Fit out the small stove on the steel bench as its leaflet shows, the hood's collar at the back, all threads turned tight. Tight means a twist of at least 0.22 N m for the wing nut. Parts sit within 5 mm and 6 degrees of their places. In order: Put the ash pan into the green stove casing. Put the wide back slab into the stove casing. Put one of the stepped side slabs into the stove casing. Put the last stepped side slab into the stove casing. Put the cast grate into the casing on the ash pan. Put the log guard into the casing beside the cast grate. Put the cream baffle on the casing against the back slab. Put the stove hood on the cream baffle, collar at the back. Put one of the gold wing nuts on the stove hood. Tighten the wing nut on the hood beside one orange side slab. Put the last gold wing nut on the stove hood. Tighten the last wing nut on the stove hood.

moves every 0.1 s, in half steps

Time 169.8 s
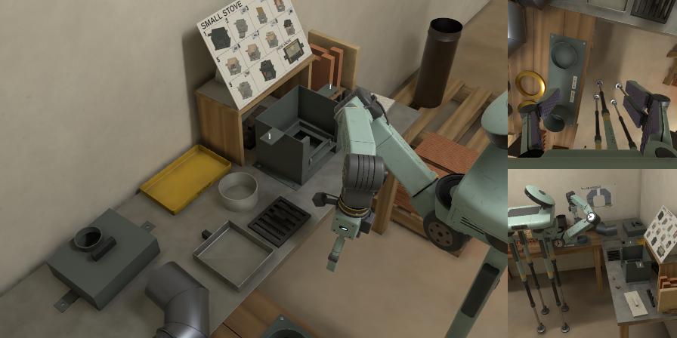C545 R541731417493600501551503586098e561700500

R437554569500544497460e526532545
R432556570499546498500e525530541
R428556571500546500500e523528535
R422554570500546500500e516528528
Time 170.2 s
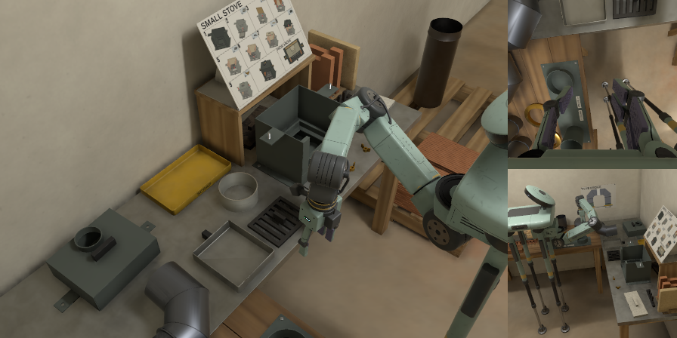C545 R527743431495600502576502565061e566707509

R420554567500544500500
R418550561500540500500
R415550560500540500500
R412552560500540500500
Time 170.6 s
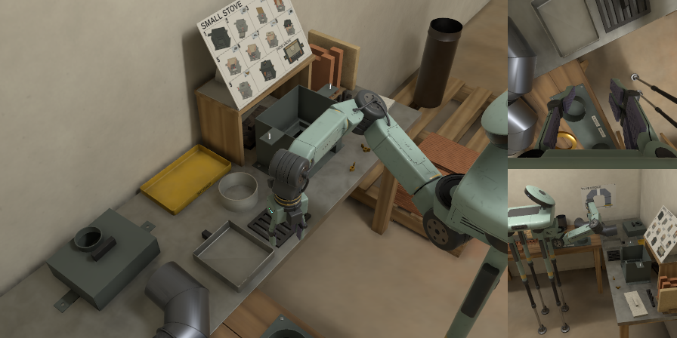C545 R510754445498600503592501539058e567711512

R414552559500538500500e483528500
R417552559500538503500
R418554558500538503500
R418558561500540503500
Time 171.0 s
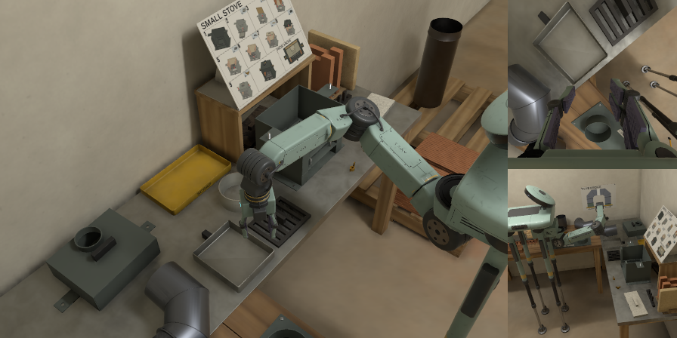C545 R493765458499600503599500512058e563717512

R418560561498540501500
R422558560500540500500
R424558561501540502500
R424560561500540503500
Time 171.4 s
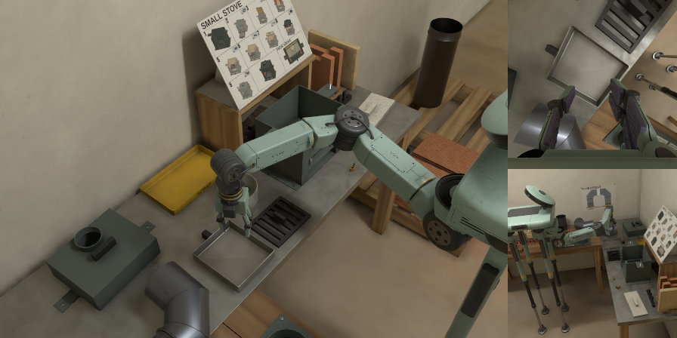C545 R476778471501600502598499482058e557723509

R424560561500544503500
R423562564498546501500
R425558560500546503500
R436552555500542503500
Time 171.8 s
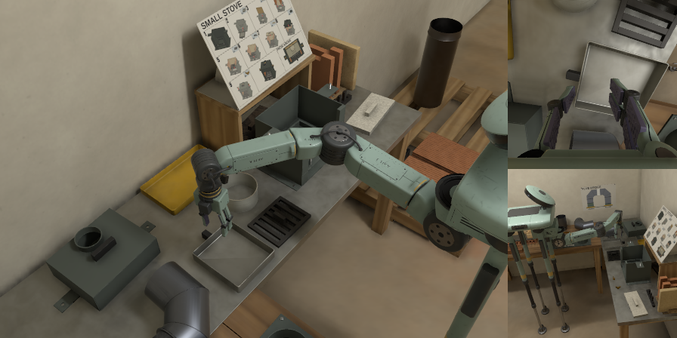C545 R461791485502600500588499452058e549732502

R446544545500536503500
R463530530500524503500
R476518518501516504500
R488506507
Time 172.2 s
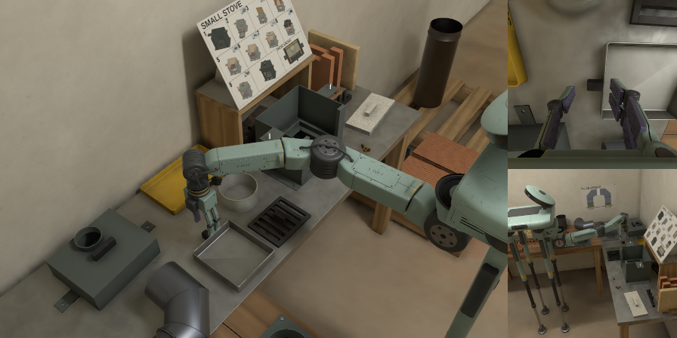C545 R453798492501600499576499436058e543737496

R494502502501502502500
hold
hold
hold
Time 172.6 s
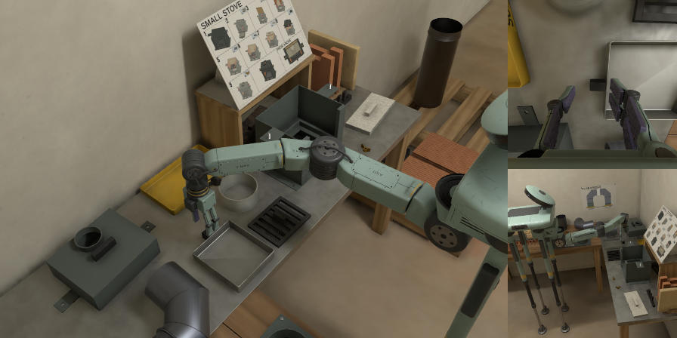C545 R452798492500600500576500435058e543737496

hold
R508494504500500500476
R521486512
R543472521
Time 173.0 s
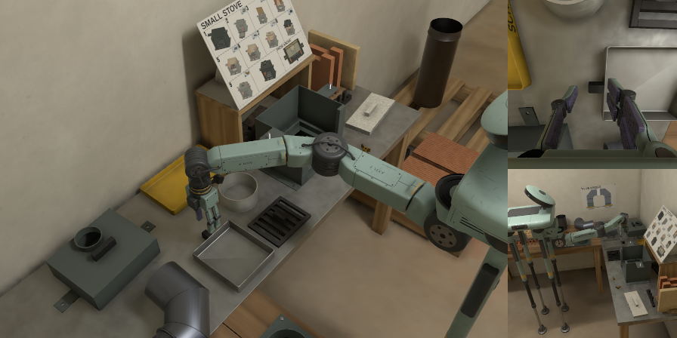C545 R455796494500600500576500435046e544736498

R560460528
R578454535
R589456536499498498500e581474569
R597460540e590480568
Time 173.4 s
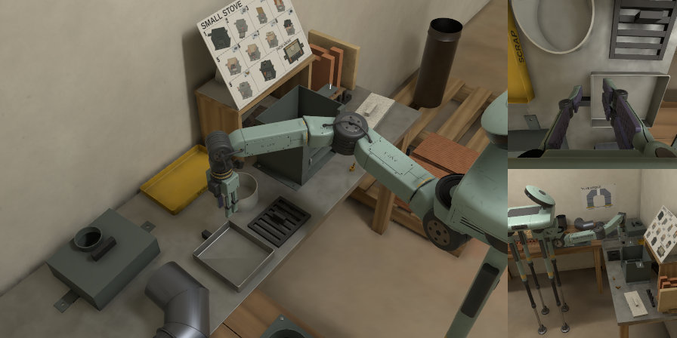C545 R472787501499600501576501435034e559730512

R597466540499498498500
R598474542499496498500
R603480541
R604490543499496498500
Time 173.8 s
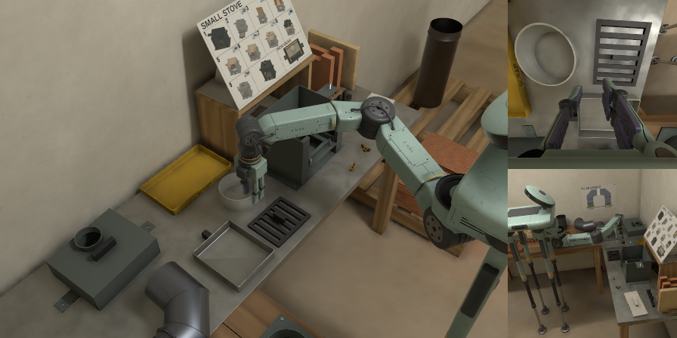C545 R492782509499600501578501437034e579726524

R604498543499496498500
R603502545499494498500
R603504548
R600504551499496498500e600506518
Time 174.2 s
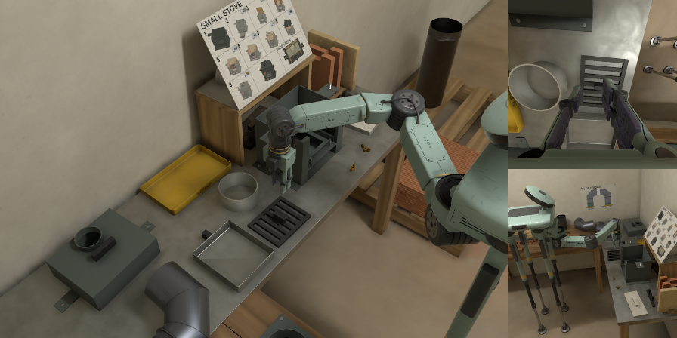C545 R514783519499600501580501439034e601725530

R599504553498496497500e597514513
R595502554499496498500e594508505
R596504556499496498500e594506500
R594504557499496498500e592504494
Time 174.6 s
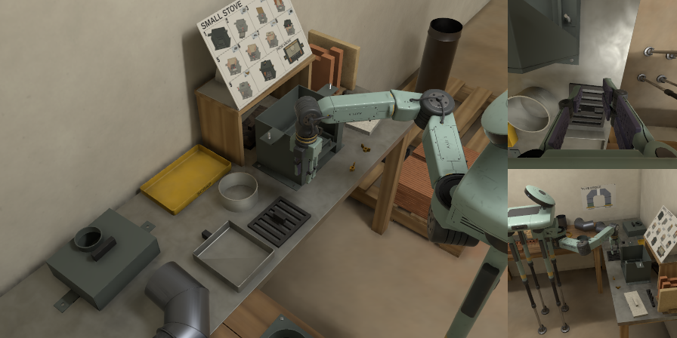C545 R534784530499600500581500442034e622727532

R593506558e587510490
R591508562502498499500e586510486
R589512563502496499500e580514483
R585518564
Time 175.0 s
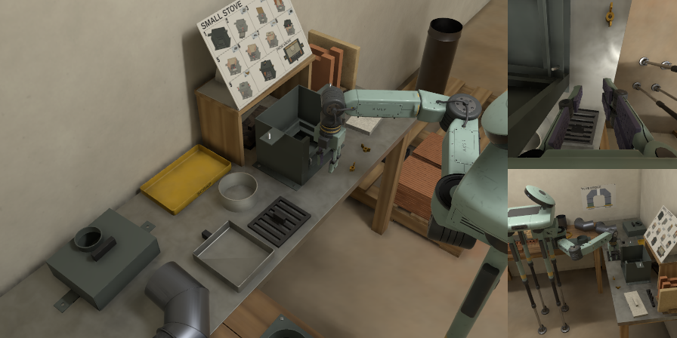C545 R553786543499600500583501444034e641729529

R583526565499498498500
R579534566499496498500
R577540567
R566540563502498499500
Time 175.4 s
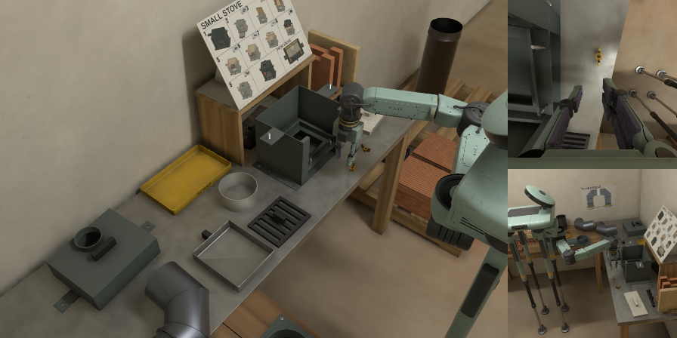C545 R570793557500600499584500446034e653734525

R556538556502498499500
R540530540
R523520525
R511510512
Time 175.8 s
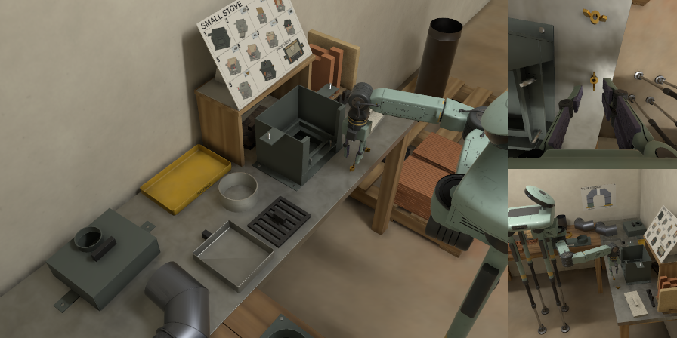C545 R577799564500600500584500446034e657737523

hold
hold
hold
R499508498
R500520497
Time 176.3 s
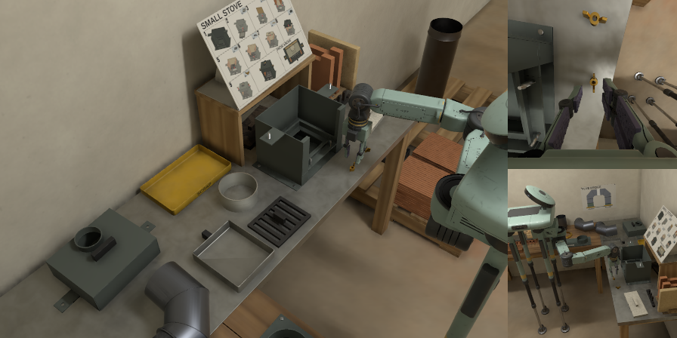C545 R577800564500600500584500446034e657738523

R502532496
R502540496
R499540496
R500536497
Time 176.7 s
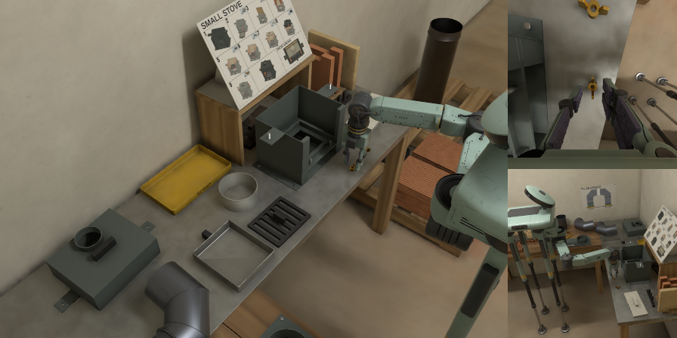C545 R577808564500600500584500446034e658741523

R500530500
R500524500501500502500
hold
hold
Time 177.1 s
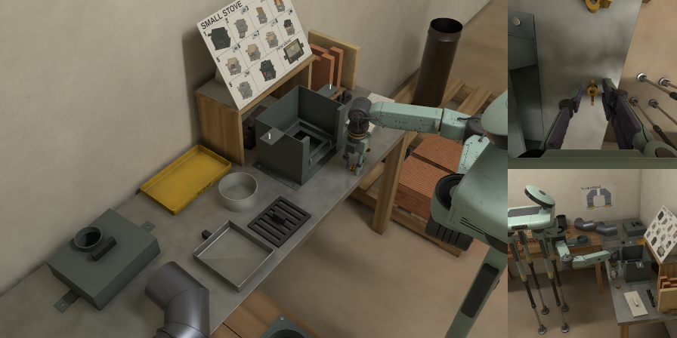C545 R578812563500600500584500446034e658744523

R500500500
R500500500500500500475
hold
hold
hold
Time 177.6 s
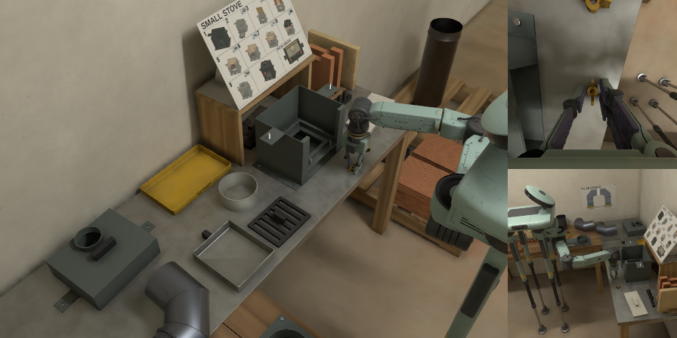C545 R578812563500600500584500446021e658744523

hold
hold
hold
hold
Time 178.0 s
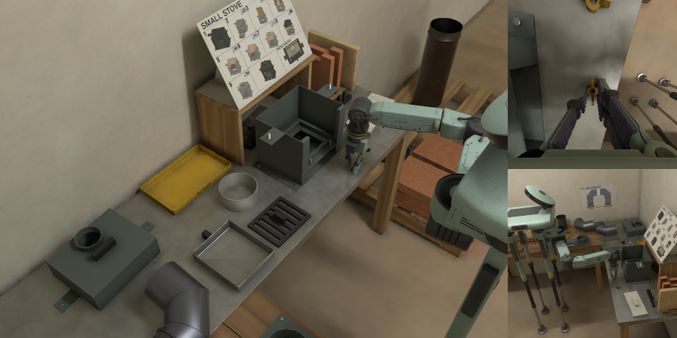C545 R578812563500600500584500446016e658744523

hold
hold
R498490501e498502504
R498480501
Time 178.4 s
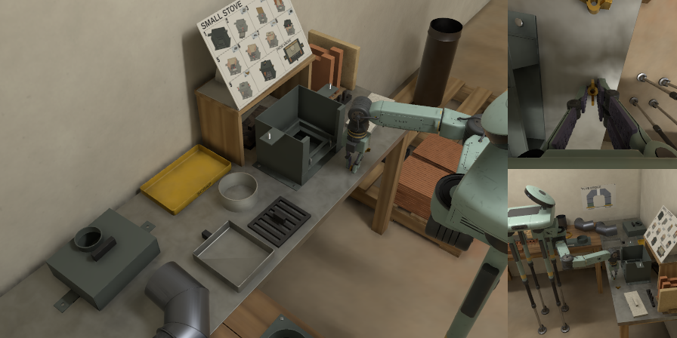C545 R577810564500600500584501446016e658744523

R495478496
R488480487
R473484470
R459486455
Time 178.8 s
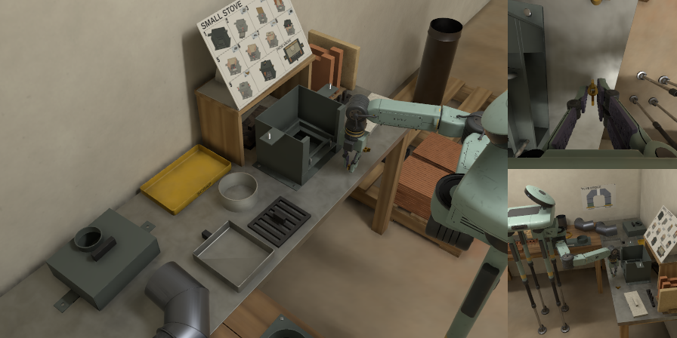C545 R573807559500600501584501446016e657742523

R446490440
R435494429
R430498422
R429500421
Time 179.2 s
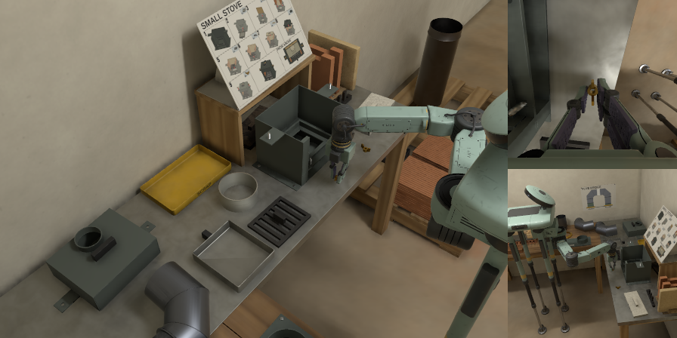C545 R560805544500600501584500446016e650740527

R429504421e443504520
R430506422e440510520
R442510436498502501500
R456512451
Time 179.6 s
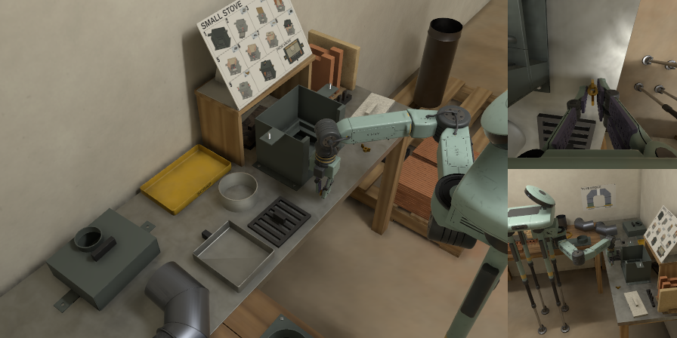C545 R547807530500600500584500446016e638741531

R473518467
R484520482500500500500
R491522492
R498520497
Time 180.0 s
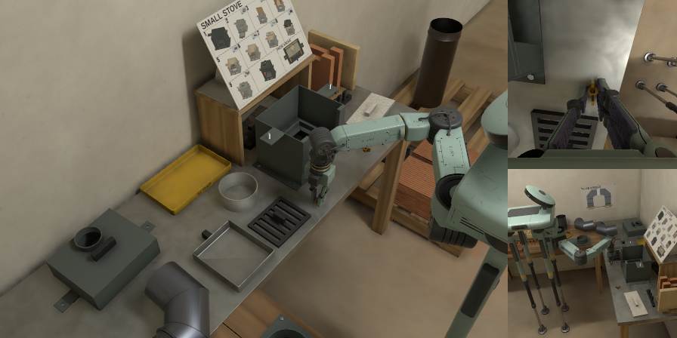C545 R543811526500600500584500446016e633743532

R501512502
R501504502
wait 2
R501504502500500500511
hold
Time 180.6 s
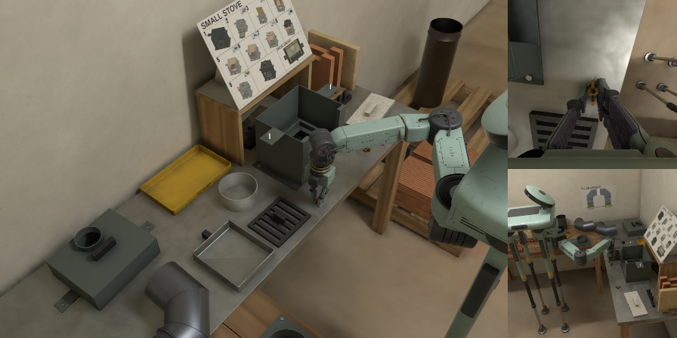C545 R543812526500600500584500445016e633744532

hold
R500498500
hold
hold
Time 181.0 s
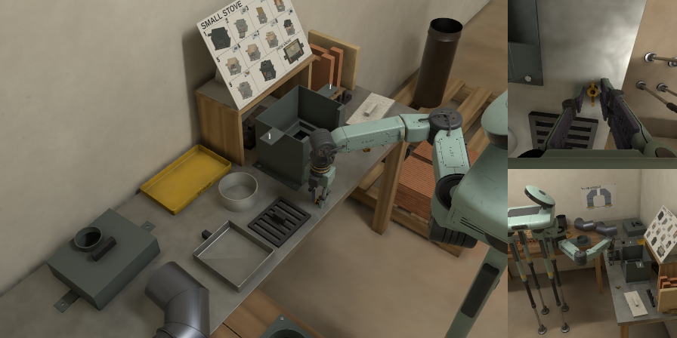C545 R543812526500600500584500445027e634744532

hold
hold
R500488500
R500474503
R500454503
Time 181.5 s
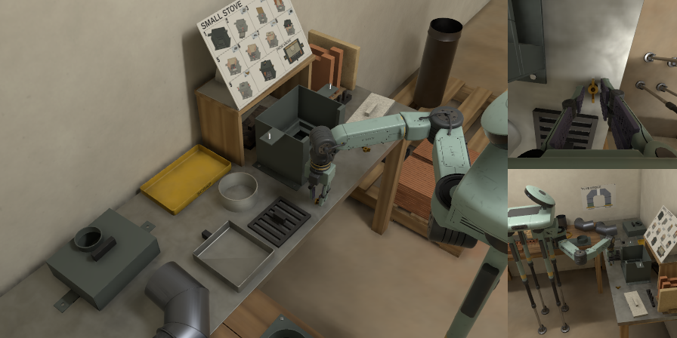C545 R543809527500600500584500445027e634743532

R500440503
R496444498
R490456493
R474466482
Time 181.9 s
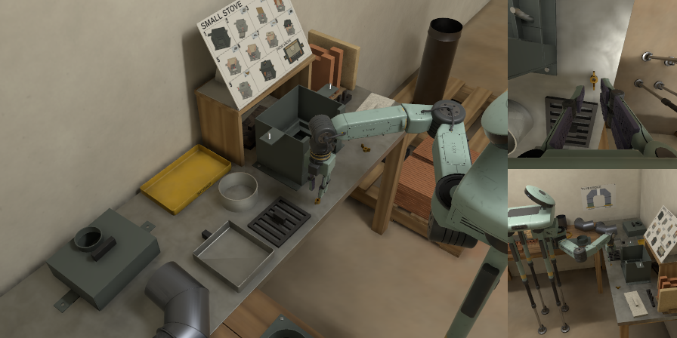C545 R542798526500600500584501445027e633737532

R457466472500502500500
R436466460500504500500
R418466456500504500500e409486505
R406474457500504500500
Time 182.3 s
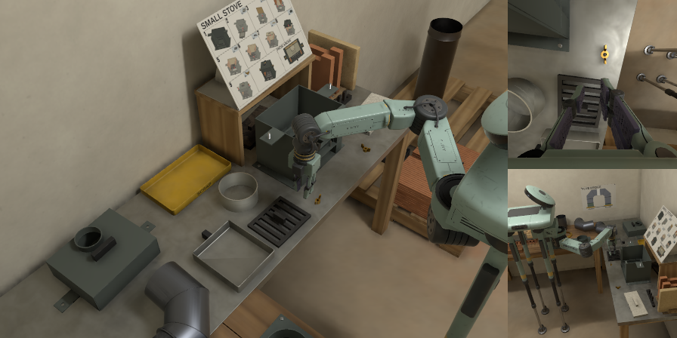C545 R527791518500600500583500443027e619733533

R401484461500504500531
R398490463500504500500
R396496467500504500500
R395500466501504502500
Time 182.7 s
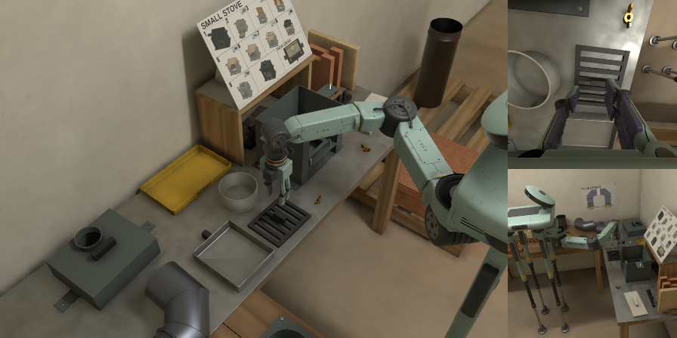C545 R506789510501600500581499441047e597731530

R395502466501504502500
R398502463500504503500
R399502461500504503500
R400504459501504502500
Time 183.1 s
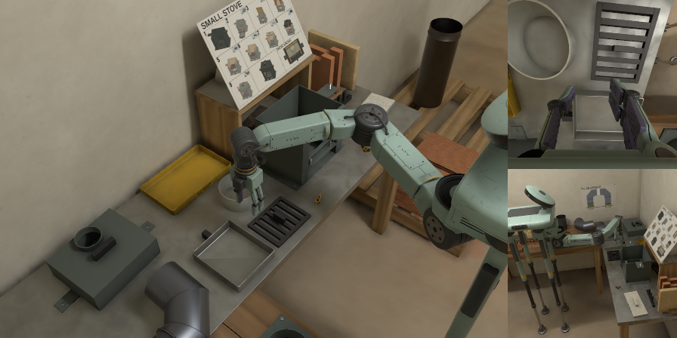C545 R484789502501600500579499439058e575731523

R400506459
R400514459501504502500
R401522461
R413530467501504502500
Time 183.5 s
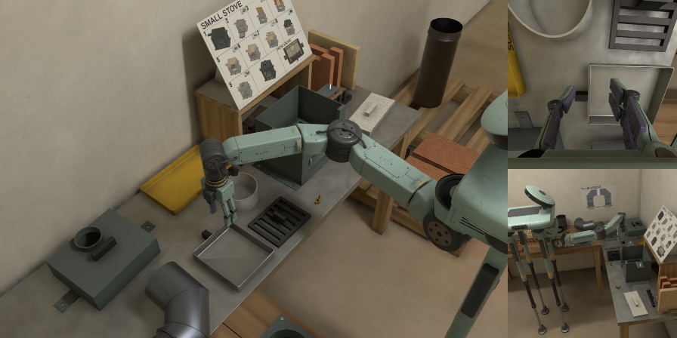C545 R464792494501600500577499437058e555733509

R424534471
R447532482502504503500
R467524489
R486512498
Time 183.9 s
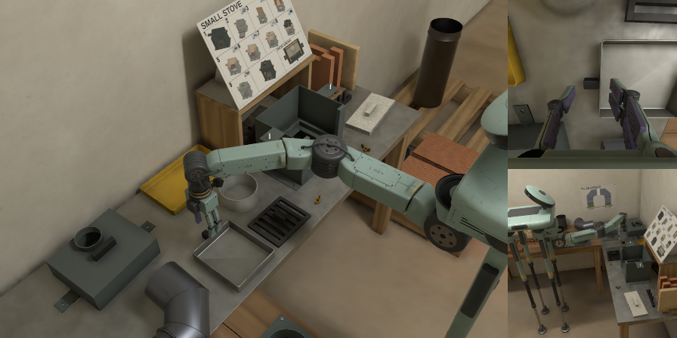C545 R454798490501600500576500435058e544737498

hold
hold
hold
R501510502
